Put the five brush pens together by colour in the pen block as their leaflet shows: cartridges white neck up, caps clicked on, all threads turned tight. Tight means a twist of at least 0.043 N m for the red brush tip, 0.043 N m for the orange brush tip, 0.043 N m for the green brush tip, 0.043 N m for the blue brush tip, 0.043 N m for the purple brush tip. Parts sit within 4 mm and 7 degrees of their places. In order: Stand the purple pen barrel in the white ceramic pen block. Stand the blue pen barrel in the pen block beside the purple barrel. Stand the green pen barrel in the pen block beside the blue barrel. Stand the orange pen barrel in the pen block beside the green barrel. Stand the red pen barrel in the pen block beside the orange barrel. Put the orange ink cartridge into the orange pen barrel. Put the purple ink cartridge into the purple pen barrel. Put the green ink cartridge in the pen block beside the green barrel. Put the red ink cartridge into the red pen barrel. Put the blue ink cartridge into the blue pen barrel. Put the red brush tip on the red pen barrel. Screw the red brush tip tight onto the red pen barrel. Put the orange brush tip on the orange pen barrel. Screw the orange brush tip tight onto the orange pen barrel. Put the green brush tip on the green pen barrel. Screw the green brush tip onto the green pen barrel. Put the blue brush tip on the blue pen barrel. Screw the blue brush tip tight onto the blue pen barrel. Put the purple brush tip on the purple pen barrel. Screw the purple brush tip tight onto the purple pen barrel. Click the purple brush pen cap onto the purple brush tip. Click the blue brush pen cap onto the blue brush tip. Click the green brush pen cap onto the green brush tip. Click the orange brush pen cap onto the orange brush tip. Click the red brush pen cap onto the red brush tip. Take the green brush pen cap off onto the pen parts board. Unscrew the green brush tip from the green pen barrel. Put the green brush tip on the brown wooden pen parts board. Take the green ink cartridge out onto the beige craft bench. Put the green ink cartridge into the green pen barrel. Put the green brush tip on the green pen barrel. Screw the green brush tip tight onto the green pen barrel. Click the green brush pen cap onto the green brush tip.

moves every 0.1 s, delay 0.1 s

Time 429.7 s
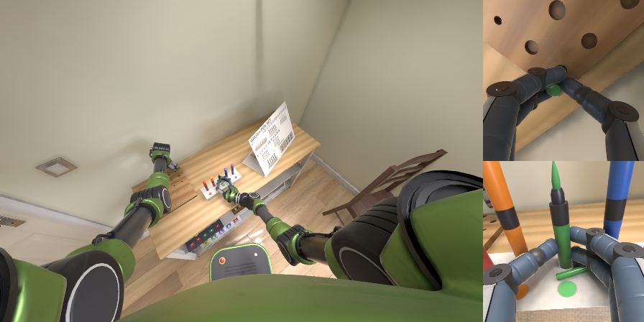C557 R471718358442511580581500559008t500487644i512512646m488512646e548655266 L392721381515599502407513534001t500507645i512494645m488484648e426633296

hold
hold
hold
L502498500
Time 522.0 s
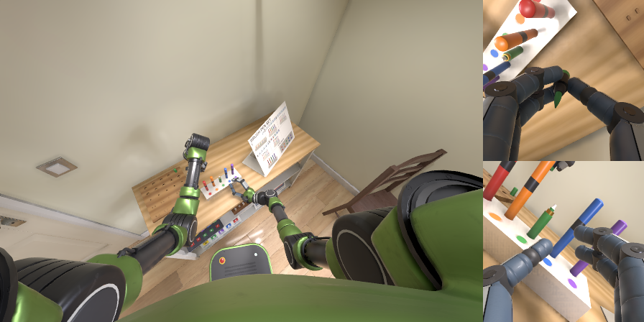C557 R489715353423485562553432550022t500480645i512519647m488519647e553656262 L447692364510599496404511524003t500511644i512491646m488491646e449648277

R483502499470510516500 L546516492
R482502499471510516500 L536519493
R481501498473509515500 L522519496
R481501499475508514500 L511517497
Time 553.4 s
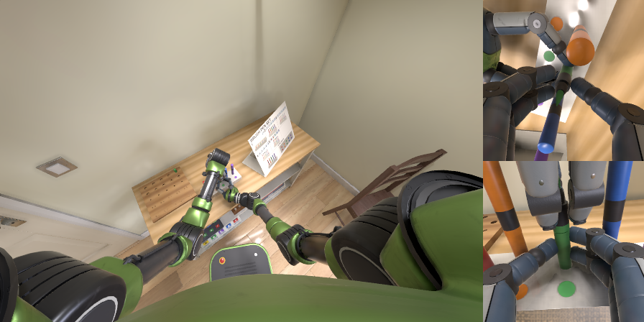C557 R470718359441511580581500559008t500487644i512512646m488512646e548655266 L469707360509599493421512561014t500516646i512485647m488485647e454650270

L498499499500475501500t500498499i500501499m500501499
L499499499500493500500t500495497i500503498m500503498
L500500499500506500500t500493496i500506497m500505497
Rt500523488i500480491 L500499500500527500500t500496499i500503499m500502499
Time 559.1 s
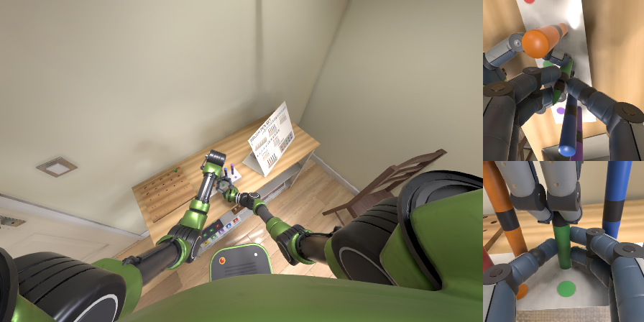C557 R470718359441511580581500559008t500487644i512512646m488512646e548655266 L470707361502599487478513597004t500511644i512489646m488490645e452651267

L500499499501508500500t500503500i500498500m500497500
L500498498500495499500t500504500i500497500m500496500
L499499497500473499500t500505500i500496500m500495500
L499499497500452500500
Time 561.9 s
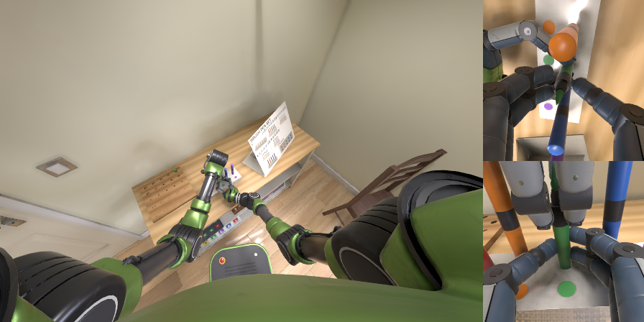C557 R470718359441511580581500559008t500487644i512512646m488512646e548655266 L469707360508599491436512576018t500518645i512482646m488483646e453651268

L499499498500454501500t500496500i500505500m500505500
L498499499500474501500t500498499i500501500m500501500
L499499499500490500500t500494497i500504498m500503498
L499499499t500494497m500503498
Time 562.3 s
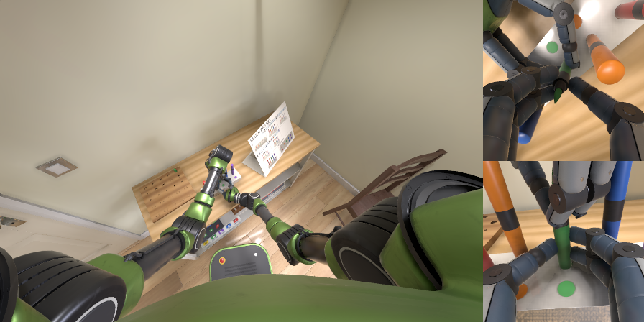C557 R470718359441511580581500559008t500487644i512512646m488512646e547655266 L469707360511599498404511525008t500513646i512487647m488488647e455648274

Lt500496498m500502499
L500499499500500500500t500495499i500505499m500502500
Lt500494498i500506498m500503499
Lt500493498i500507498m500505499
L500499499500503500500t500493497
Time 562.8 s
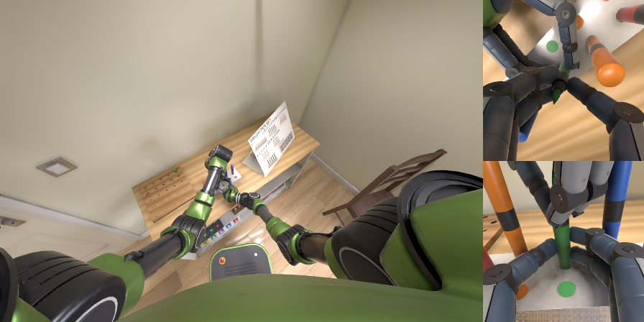C557 R470718359441511580581500559008t500487644i512512646m488512646e548655266 L469707360511599498403511522005t500511645i512488646m488490646e455648274

L500499499500509500500
L501500500500528500500t500493497i500507497
L501500501500548500500m500504498
L501499501500561500500
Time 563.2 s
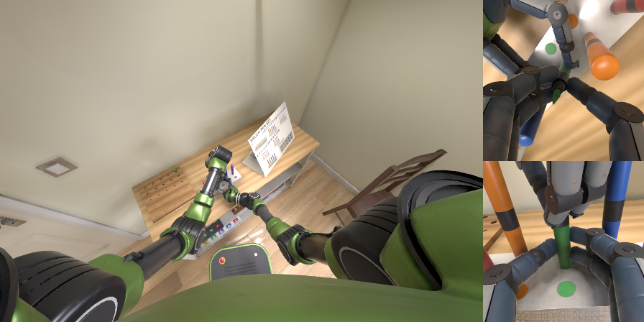C557 R470718359441511580581500559008t500487644i512512646m488512646e548655266 L469707360510599495410512542004t500511645i512488646m488491646e455649273

L502499501500565500500
L502499500500565500500t500493497i500509497
L502499500500562500500t500494498i500508498
L501499500501545499500t500498499i500503499m500499500
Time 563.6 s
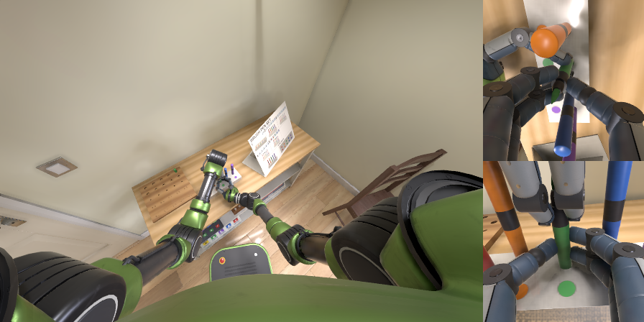C557 R470718359441511580581500559008t500487645i512512646m488512646e548655266 L470707361503599488468513594003t500510644i512487647m488494644e453651268

L500499500501526499500t500502500i500500499m500497501
L499499499501508499500t500503500i500499499m500495501
L499498497500495500500t500504500i500498499m500493501
L499499497500473500500t500505500i500497499m500493501
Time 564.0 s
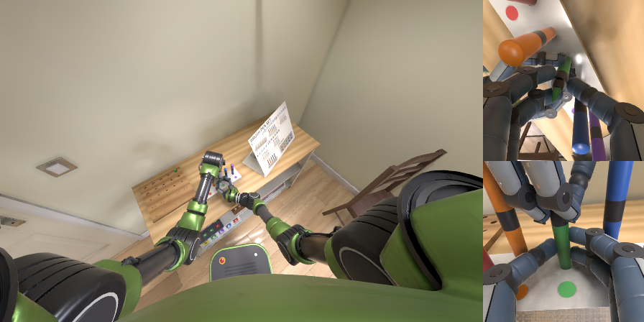C557 R470718359441511580581500559008t500487645i512511646m488512646e548655266 L470707361500599488498512599007t500513644i512484647m488492644e451652266

L499499497500452500500t500506501i500496500m500491502
L499499498501439500500i500498500
L499499499501435501500t500500501i500502500m500498501
L499499499501434501500t500497500i500502500m500502500
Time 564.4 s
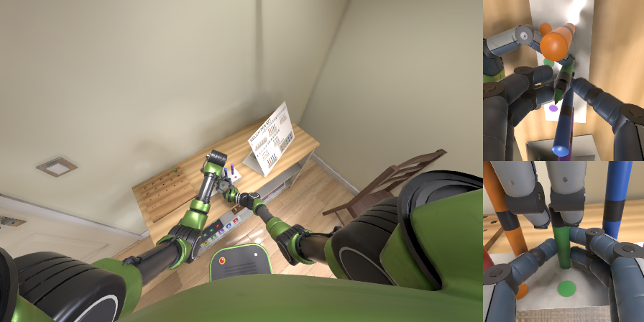C557 R470718359441511580581500559008t500487645i512511646m488512646e548655266 L470707360507599490444512582019t500518645i512481646m488483646e452651267

L499499499500437501500t500497500
L498499499500454501500t500495500i500504500m500504500
L498499499500474501500m500504500
Lt500495500i500504500m500504500
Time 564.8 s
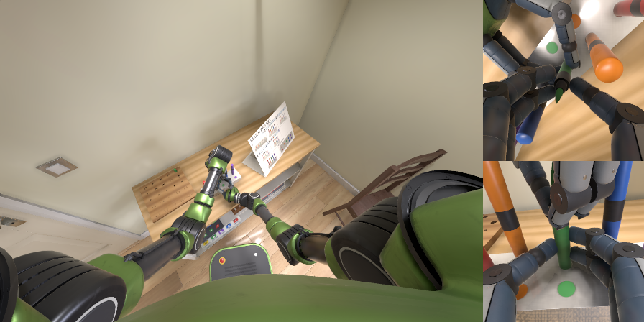C557 R470718359441511580581500559008t500487645i512511646m488512646e547655266 L469707360511599497404511527012t500514645i512484646m488486646e455649273

L500499499500497500500t500495500i500504500m500504500
Lt500501500i500499500m500504500
Lt500501500m500504500
Lm500505500
L500500499500502500500t500497499i500502500m500501500
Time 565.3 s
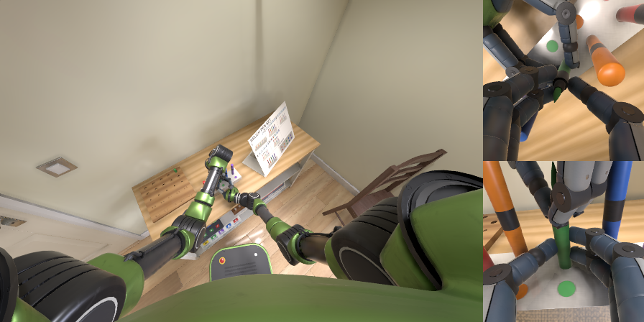C557 R470718359441511580581500559008t500487645i512511646m488512646e548655266 L469707360511599498403511522008t500513646i512485647m488491647e456648274

L500500499500510500500t500493498i500504499m500502499
L500500499500519500500t500493497i500505498m500502498
L500500500500531500500t500493497i500505498m500504498
L501499500500539500500t500493497i500506498m500504498
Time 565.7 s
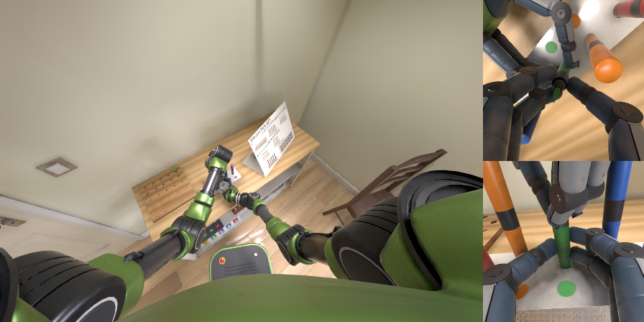C557 R470718359441511580581500559008t500487645i512511646m488512646e548655266 L469707360510599496406511532005t500511645i512486646m488492646e455649273

L501499500500543500500t500493497i500508498m500505498
L501499500500543500500t500493497i500508497m500504498
L501499501500538500500t500491497i500509497
L501499500500531500500t500490496i500511496
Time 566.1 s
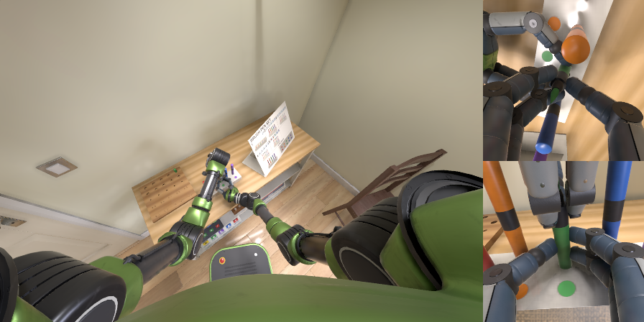C557 R470718359441511580581500559008t500487645i512511646m488512646e548655266 L469707361507599491434512574002t500510645i512485647m488496645e454650269

L500499500500519500500t500490495i500512495
L500499499i500514495m500502500
Lt500490496
Lt500491496
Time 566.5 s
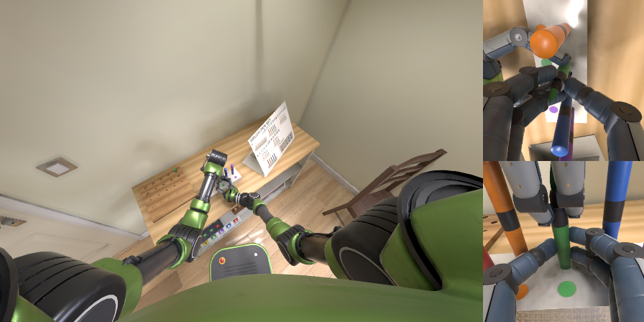C557 R470718359441511580581500559008t500487645i512511646m488512646e548655266 L469707361504599489457512590000t500508644i512485647m488497644e453651268

hold
L500499499501502499500
L500499499500512499500
L501499499500522500500
L501499499500529500500t500490496i500514494
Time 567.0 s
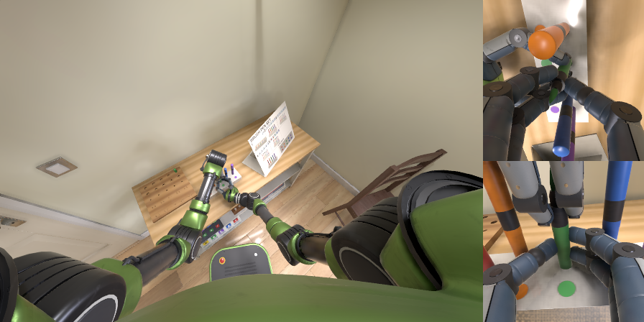C557 R470718359441511580581500559008t500487645i512511646m488512646e548655266 L469707361504599489462512592000t500508644i512486647m488498644e452651267

L501499499500530500500m500499501
L501498500500523500500
L501498499500514500500t500493497i500511495
L500498498500505500500t500498499i500504499m500500499
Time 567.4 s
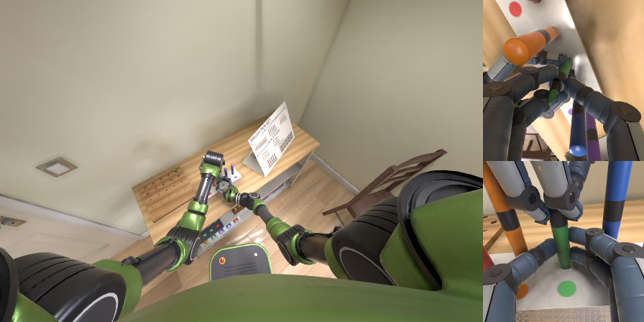C557 R470718359442511580581500559008t500486645i512511646m488511646e548655266 L470707361500599488495512599000t500508644i512486647m488498644e451652266

L500498497500499499500t500501500i500499500m500499500
L500498498500495499500t500502500i500498500m500497500
L500499498500491500500t500503500i500497500m500495501
L500499498500473500500t500504500i500496500m500494501
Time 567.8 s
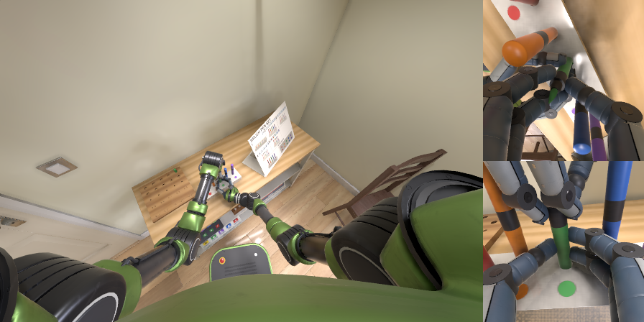C557 R470718359441511580581500559008t500486645i512511646m488511646e548655266 L470707361500599488497512599002t500510645i512484647m488498644e451652265

L499500498500453500500t500509500i500493499m500485502
L498499498501438500500i500497499m500482502
L498499499501434501500t500502501i500503500m500488502
L499499499501433501500i500506500m500498501
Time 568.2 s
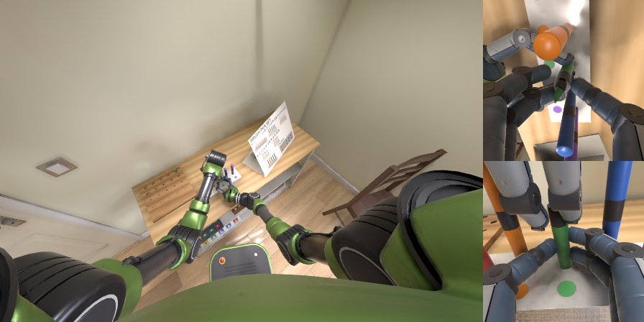C557 R470718359441511580581500559008t500486645i512511646m488511646e548655266 L470707360507599489450513586019t500518645i512479647m488485646e453651267

L499499499500436501500i500503500m500503501
L499499499500453501500t500495500i500506500m500504500
L498499499500473501500t500495500i500505500m500505500
Rt500523488i500481491m500481491 Lt500495500i500505500m500505500
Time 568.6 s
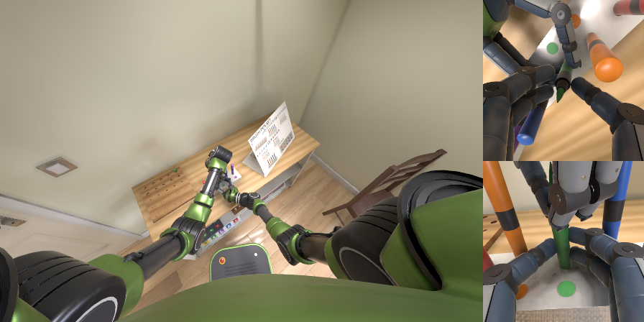C557 R470718359441511580581500559008t500486645i512511646m488511646e547655266 L469707360511599497404512527015t500516646i512484647m488483647e455648274

Lt500500499i500506500m500505500
Lt500501500i500501500m500505500
L500499499500500500500m500505500
Li500500499m500505500
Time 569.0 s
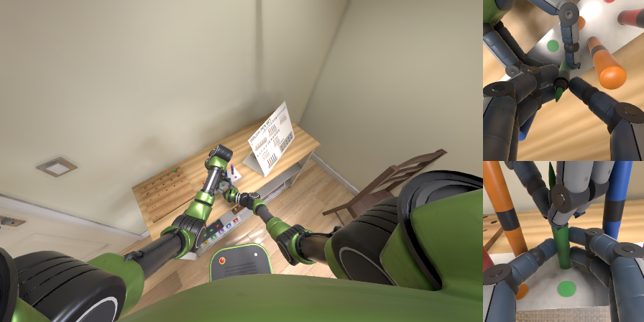C557 R470718359441511580581500559008t500486645i512511646m488511646e548655266 L469707360511599498402511518009t500514646i512487648m488489647e456648275

L500500499500501500500m500506500
L500500499500509500500t500495498i500505498m500502498
L500500500500519500500t500492497i500508498m500503498
L501499500500531500500t500492497i500508498m500503498
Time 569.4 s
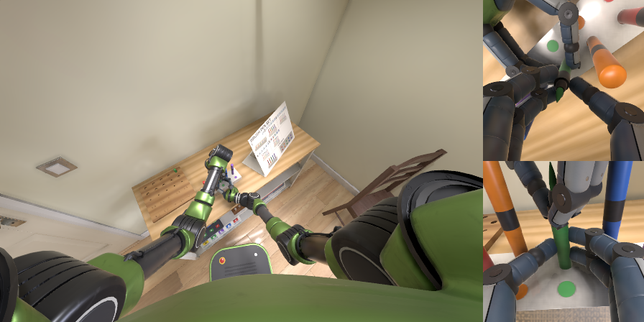C557 R470718359441511580581500559008t500486645i512511646m488511646e548655266 L469707360511599498403511521006t500514646i512487647m488494647e455648274

L501499501500539500500t500492497i500509497m500504498
L501499501500543500500
L501499501500544500500t500492497i500510496
L501499500500539500500t500493497
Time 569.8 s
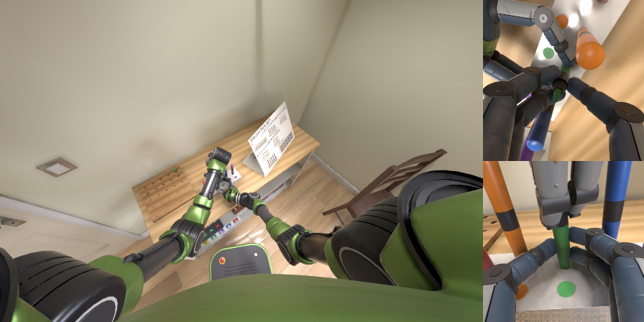C557 R470718359441511580581500559008t500487645i512511646m488511646e548655266 L469707360509599493417511555002t500511645i512488647m488496645e454650271

L500499500501531500500i500511496m500501500
L500499500501519500500t500493497i500512495
Lt500492496i500514494
Lt500490496i500515494m500501500
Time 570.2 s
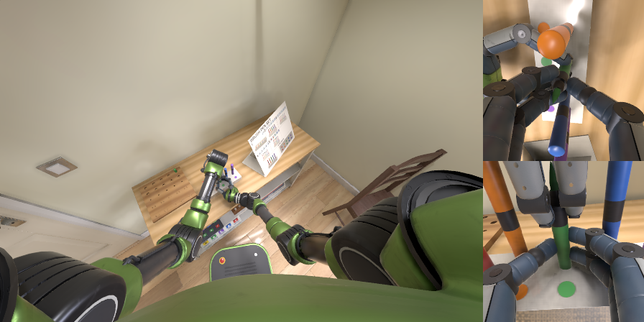C557 R470718359442511580581500559008t500486645i512511646m488511646e548655266 L469707361505599490452511587001t500511644i512487648m488498644e453651268

Li500516493
hold
L500499499500502499500
L501499499500512499500
L501499499500524500500
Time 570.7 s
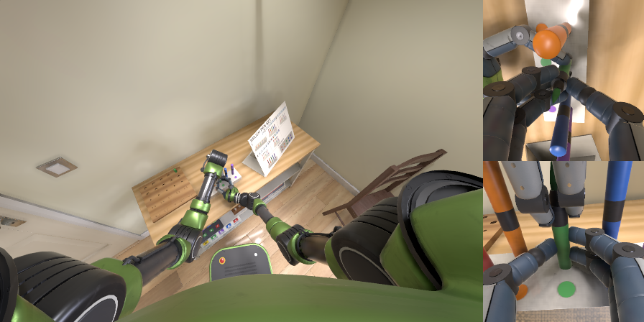C557 R470718359442511580581500559008t500486645i512511646m488511646e548655266 L469707361505599490454511588000t500510644i512487648m488499644e453651267

L501499499500532500500t500490496i500517493
L501499499500533500500t500492497i500516493m500497501
L501499500500525500500t500495498i500515494m500495502
Rt500518491i500485493m500485494 L501498500500516500500t500496499i500511496m500496502
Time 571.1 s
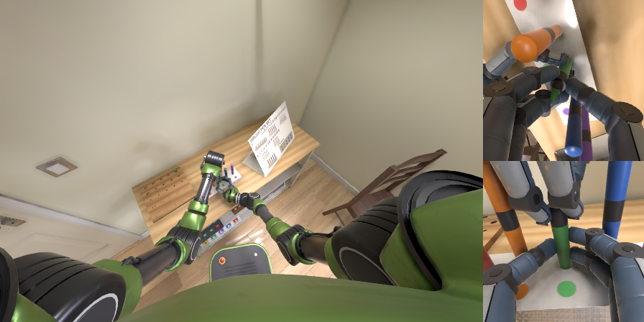C557 R470718359442511580581500559008t500486645i512511646m488511646e548655266 L470707361501599488486512598000t500509644i512487647m488500644e451652266

Rt500506497i500495498m500495498 Lt500499500i500504499m500499501
Rt500499500i500501500m500501500 L500499499t500501500i500499500m500499500
Rt500498500i500502500m500502500 L500499499t500502500i500498500m500498500
Rt500497500i500503500m500503500 Lt500503499i500498499m500497499
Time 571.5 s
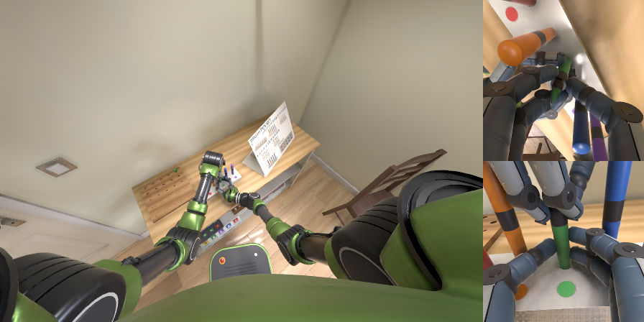C557 R470718359442511580581500559010t500485645i512512646m488512646e548655266 L470707361499599488500512599001t500510645i512485648m488499644e451652266

Rt500497500i500504500m500504500 Lt500504500i500497499m500495500
Rt500496500i500505500m500505500 Lt500506501i500496499m500486502
Li500497499m500483503
Ri500503500 Lm500483503
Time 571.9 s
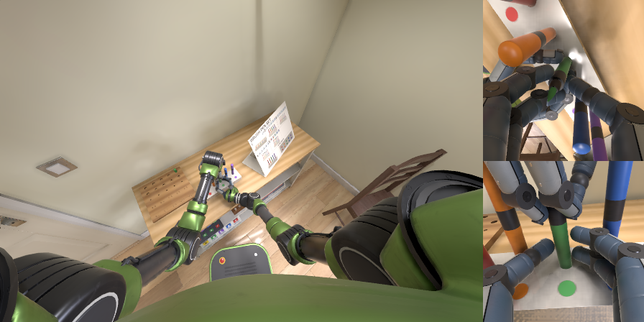C557 R470718359441511580581500559018t500481645i512516646m488517646e548655266 L470707361500599488500512599010t500515645i512481648m488494644e451652266

Lt500502500i500501499m500491501
R501499498t500496500i500505500m500505500 L500498499t500505500i500498500
R505498493t500487500i500513500m500513500 L500490499i500498500
R509497486t500480500i500521500m500521500 L498480499
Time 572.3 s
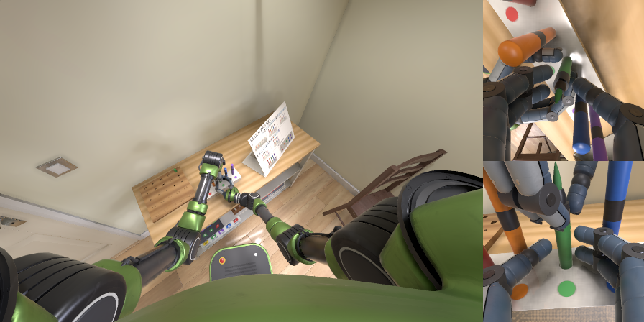C557 R470718359441511580581500559024t500479645i512520646m488520646e548655266 L470707361500599488500512599022t500519645i512480647m488479646e451652266

R514494479501501500500t500475500i500526500m500526500 L490472502500499500500
R517489475502501501500t500473500i500527500m500527500 L478471504500497500500
R519481472504500503500t500473500i500527500m500527500 L461480509501493500500
R518474471506500504500t500473500i500523501m500523501 L447492513501488500500
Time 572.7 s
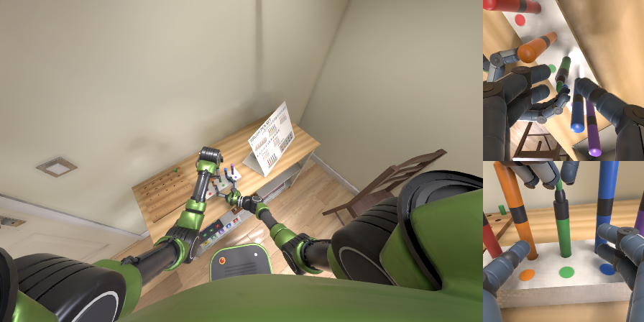C557 R474717354442510581581500559070t500456646i512543647m488543647e552656258 L468700361500599488500512599026t500522645i512479647m488479646e450651267

R516471473506500504500 L437503516501483500500
R513472477506500504500i500510499m500510499 L434509517502480501500
R510476481 L433512516502478501500
R508481485 L433514516502478501500
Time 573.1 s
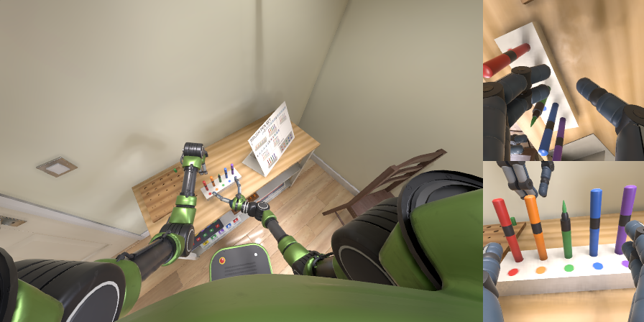C557 R481706343442503581581500559126t500425646i512571647m488571647e559655244 L446698368502599489480511597026t500522645i512479647m488478646e446650271

R505488490 L434515516502479501500
Ri500501500m500501500 L434515517502482501500
L435516517502487501500
L436516516501492501500
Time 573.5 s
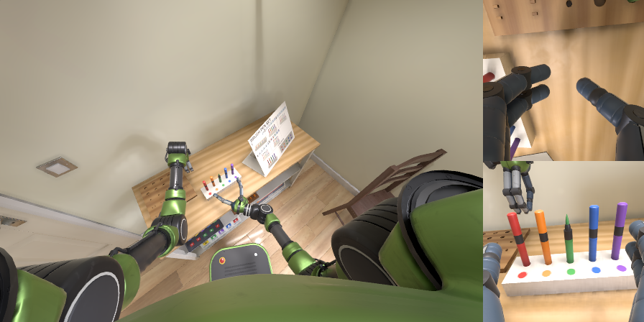C557 R483701339441500581581500559126t500424646i512573647m488573647e562654239 L424703373504600492458509590027t500522645i512478647m488478646e439647277

L442517514
L451517512
L466520508
R501499499 L479520504
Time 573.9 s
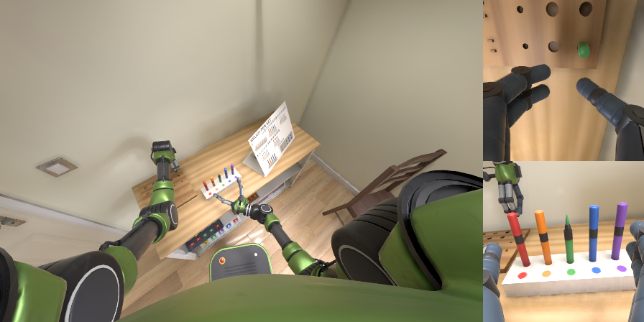C557 R483701339441500581581500559126t500425646i512574647m488574647e562654238 L400710380505600493449509586027t500522645i512478647m488478646e431641286

L490515501
hold
hold
hold
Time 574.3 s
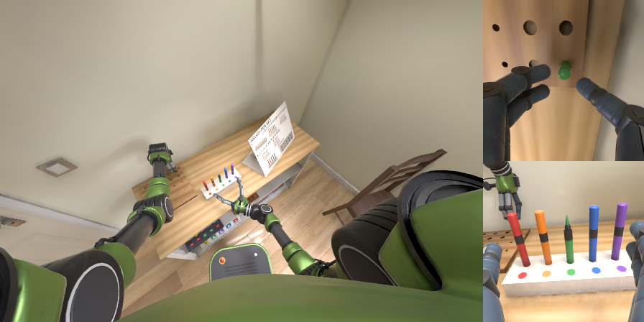C557 R483701339441500581581500559126t500425646i512574647m488574647e562654238 L394716381504600493449508586027t500522645i512478647m488478646e428638290

hold
L501507500
L501515501501500500500
L501519500
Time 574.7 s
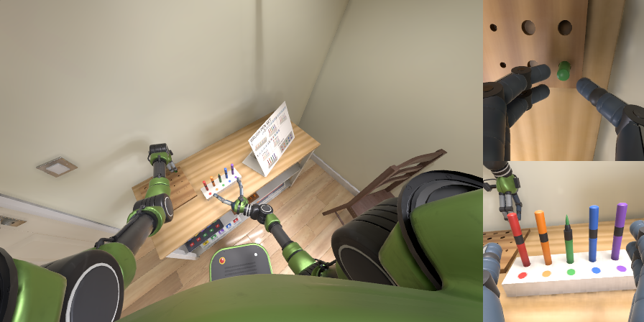C557 R483701339441500581581500559126t500425646i512574647m488574647e562654239 L394718382504600493449508586027t500522645i512478647m488478646e427638291

L501518499
L501514499
L501510499t500496500i500504500m500503500
L501505499t500495500i500505500m500504500
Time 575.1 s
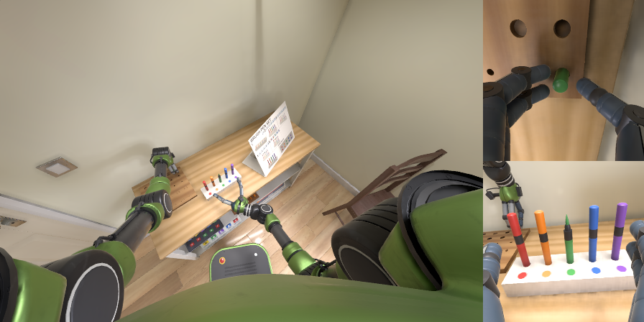C557 R483701339441500581581500559126t500425646i512574647m488574647e562654238 L394724382504600494449508586027t500522645i512478647m488478646e427636293

Lt500495500i500505500m500504500
Lt500495500i500505500m500504500
L500499499t500495500i500505500m500504500
Lt500495500i500505500m500504500
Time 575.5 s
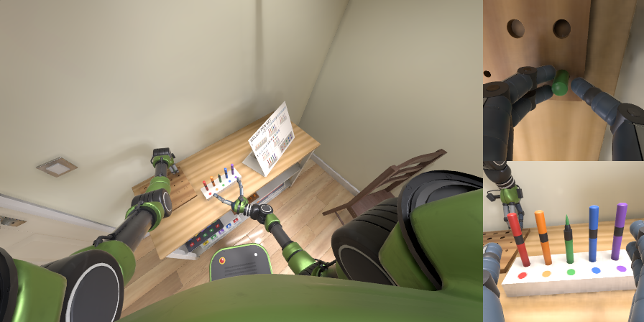C557 R483701339441500581581500559126t500425646i512574647m488574647e562654239 L394725382504600494449507586016t500517645i512484647m488483646e426635294

Lt500495500i500505500m500504500
Lt500495500i500506500m500504500
Lt500501500i500501499m500504500
Lt500498499i500502499m500501500
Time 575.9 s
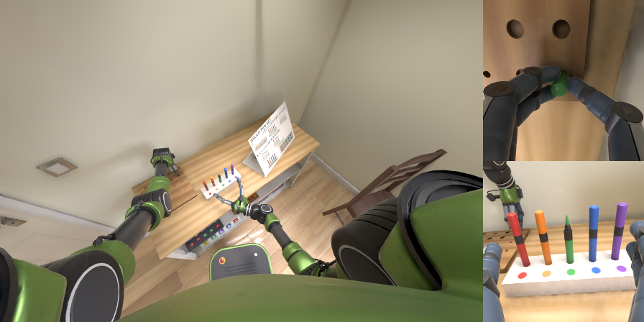C557 R483701339441500581581500559126t500425646i512574647m488574647e562654239 L394725382504600494449507586007t500512646i512488648m488487647e426635294

Lt500491496i500507497m500504498
Lt500484493i500512496m500509496
L501498499t500486494i500511496
L501492499t500489495
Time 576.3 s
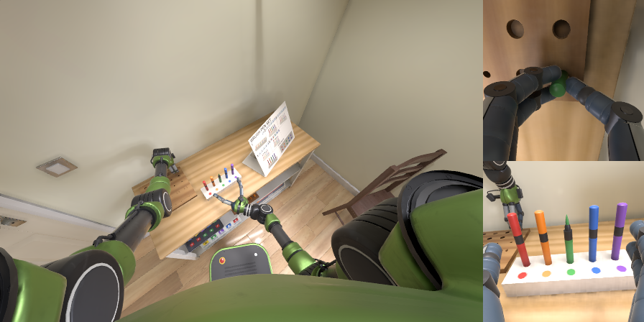C557 R483701339441500581581500559126t500425646i512574647m488574647e562654239 L394725382504600494449507586003t500509645i512489647m488488646e426635294

L501483499i500511495
L504473498
L510466497500501500500
L522463493499503500500t500489495i500511495m500510496
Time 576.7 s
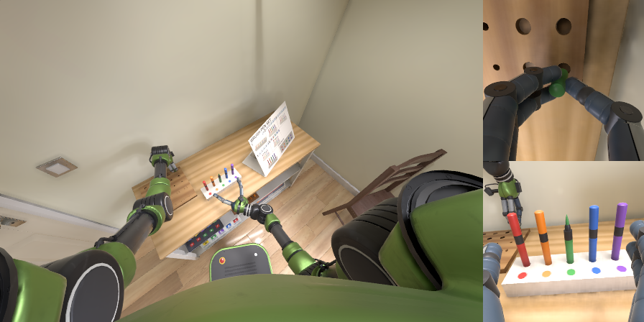C557 R483701339441500581581500559126t500425646i512574647m488574647e562654238 L395719382504600494449507586003t500509645i512490647m488488646e427638291

L535463490499505500500t500487494i500513495m500511495
L548466486499508500500t500485493i500514494m500512495
L556469484498511500500m500513495
L560472483498513500500
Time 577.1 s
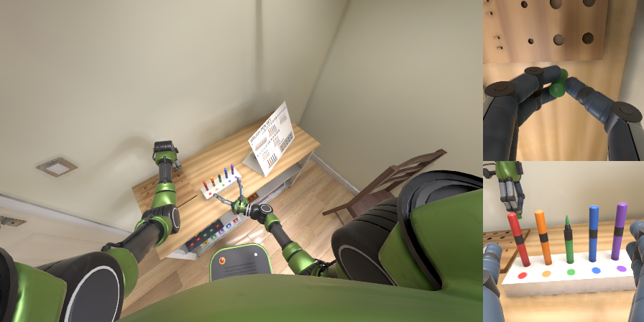C557 R483701339441500581581500559126t500425646i512574647m488574647e562654239 L408706378503600493456507589002t500509645i512490647m488489646e433644283

L562473483497514500500
L562475483497514499500
L562476483497513499500
L563477482498511499500
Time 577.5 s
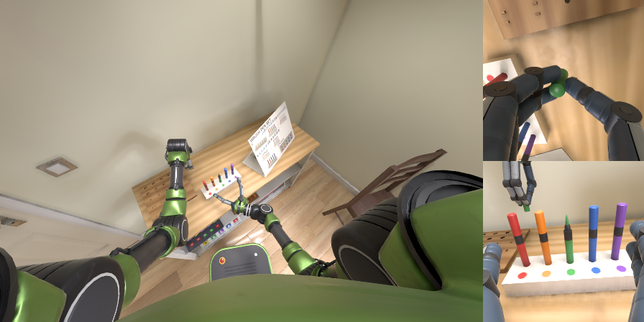C557 R483701339441500581581500559126t500425646i512574647m488574647e562655239 L430696372502600490472510595002t500509645i512490647m488489646e441648276

L563478483499509499500
L561481483
L558484484499502500500
L551491485
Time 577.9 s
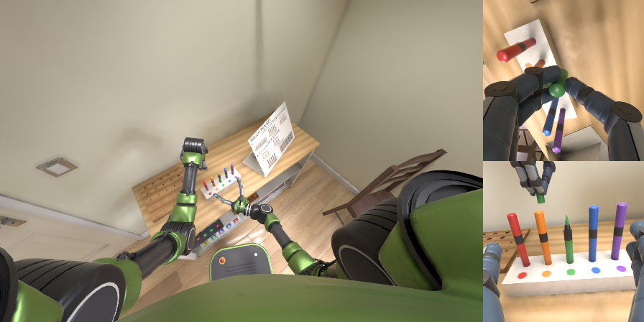C557 R483701339441500581581500559126t500425646i512574647m488574647e561654239 L450689367501599489481511598002t500509645i512490647m488489646e447650271

L543498487t500487493i500513494m500511495
L533505490t500490496i500510496m500508497
L524508493
L513507496
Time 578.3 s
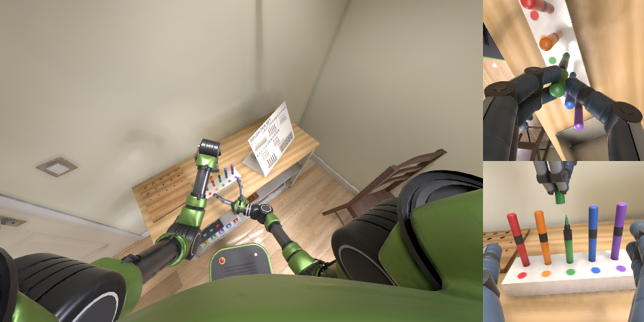C557 R483701339441500581581500559126t500425646i512574647m488574647e561654239 L467689362500599488481511597003t500509645i512490647m488489646e451651269

L505503498500500499500m500508496
hold
hold
L500499499
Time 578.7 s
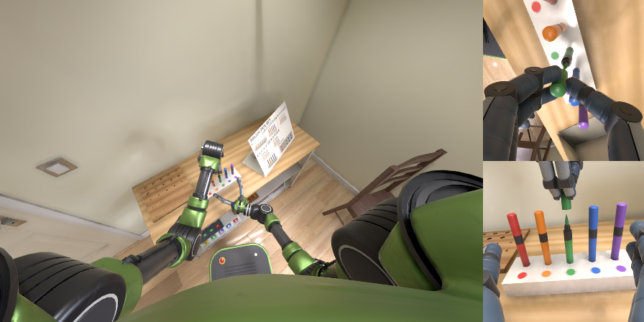C557 R483701339441500581581500559126t500425646i512574647m488574647e561655239 L470690361501599488481512597003t500510645i512490647m488489646e452651269

hold
L500501499
L498504500
L498507500
L498508499501500500500
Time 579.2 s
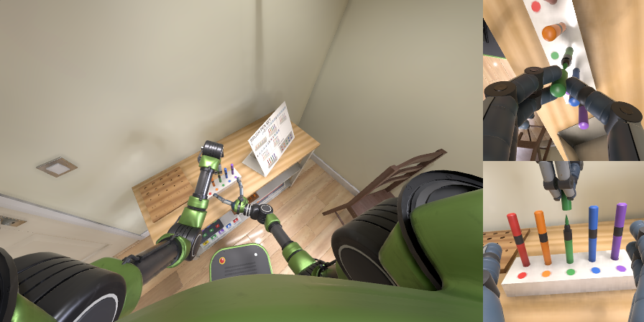C557 R483701339441500581581500559126t500425646i512574647m488574647e561655239 L470690361501599488481512597003t500510645i512490647m488489646e452651269

L499509499
L500509498502500500500
L500510498
L500510498502500501500
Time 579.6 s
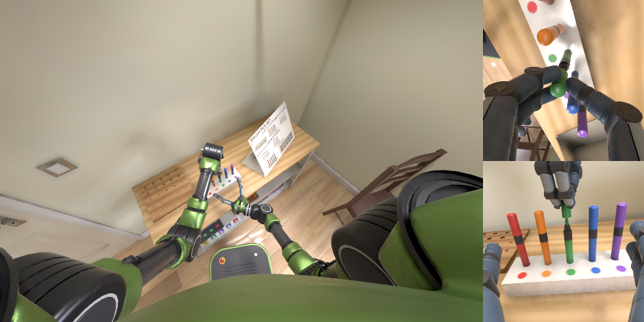C557 R483701339441500581581500559126t500425646i512574647m488574647e561654239 L469694362501599489481511598003t500510645i512490647m488489646e452651267

L500509499
L500508499
L500508499
L500508499
